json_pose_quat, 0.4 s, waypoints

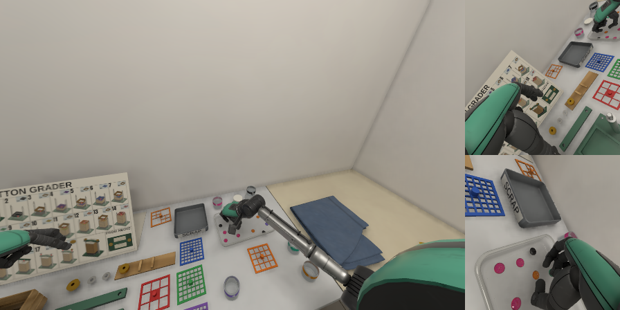R 519 -215 18, 6 -12 -99, 87 49 0, 11, tips 17 29 107, 17 66 108, 7 43 74, -10 40 66, -21 39 60. L 403 270 251, 1 0 -100, -87 49 -1, 96, tips 15 12 123, 24 -105 124, 6 -106 125, -10 -40 66, -22 -39 60. Base. Camera 105 -35 617, 80 -35 -48, -39 -92 2
{"right": {"position": [0.519, -0.215, 0.018], "rotation": [0.058, 0.504, 0.861, -0.034], "gripper": 0.011, "thumb": [0.017, 0.029, 0.107], "index": [0.017, 0.066, 0.108], "middle": [0.007, 0.043, 0.074], "ring": [-0.010, 0.040, 0.066], "little": [-0.021, 0.039, 0.060]}, "left": {"position": [0.403, 0.270, 0.251], "rotation": [0.004, -0.507, 0.862, -0.001], "gripper": 0.096, "thumb": [0.015, 0.012, 0.123], "index": [0.024, -0.105, 0.124], "middle": [0.006, -0.106, 0.125], "ring": [-0.010, -0.040, 0.066], "little": [-0.022, -0.039, 0.060]}, "base": [0.000, 0.000, 0.000]}

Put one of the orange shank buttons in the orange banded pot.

{"right": {"position": [0.519, -0.215, -0.002], "rotation": [0.059, 0.509, 0.858, -0.034], "ring": [-0.010, 0.040, 0.065], "little": [-0.021, 0.039, 0.059]}, "left": {"position": [0.403, 0.269, 0.251], "index": [0.023, -0.106, 0.124], "little": [-0.021, -0.038, 0.061]}}
